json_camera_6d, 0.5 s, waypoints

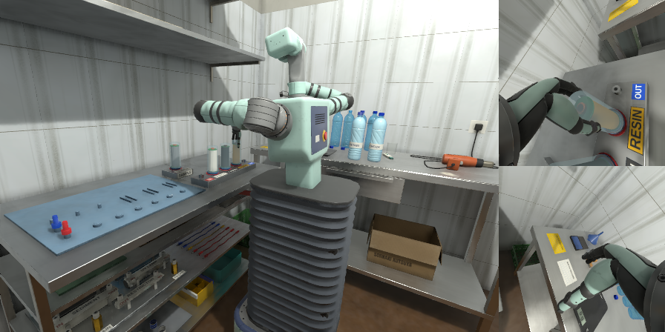R 243 -314 1490, -3 96 27, 2 -27 96, 81, tips 13 -10 103, 18 89 104, 3 90 105. L -73 -121 1360, -3 97 26, 32 25 -91, 50, tips 14 -7 105, 20 -70 105, 5 -70 106. Base. Camera 393, 3 -96 -26
{"right": {"position": [0.243, -0.314, 1.490], "rotation": [-0.999, -0.037, 0.008, 0.018, -0.266, 0.964], "gripper": 0.081, "thumb": [0.013, -0.010, 0.103], "index": [0.018, 0.089, 0.104], "middle": [0.003, 0.090, 0.105]}, "left": {"position": [-0.073, -0.121, 1.360], "rotation": [0.948, -0.059, 0.314, 0.318, 0.254, -0.913], "gripper": 0.050, "thumb": [0.014, -0.007, 0.105], "index": [0.020, -0.070, 0.105], "middle": [0.005, -0.070, 0.106]}, "base": [0.000, 0.000, 0.000]}

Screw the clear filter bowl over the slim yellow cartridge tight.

{"right": {"position": [0.243, -0.314, 1.490], "rotation": [-0.999, -0.037, 0.009, 0.018, -0.267, 0.964], "gripper": 0.081, "thumb": [0.013, -0.010, 0.103], "index": [0.018, 0.089, 0.104], "middle": [0.003, 0.090, 0.105]}, "left": {"position": [-0.074, -0.120, 1.361], "rotation": [0.811, 0.174, -0.559, -0.584, 0.189, -0.789], "gripper": 0.036, "thumb": [0.013, -0.035, 0.100], "index": [0.019, -0.056, 0.103], "middle": [0.005, -0.055, 0.102]}, "base": [0.000, 0.000, 0.000]}
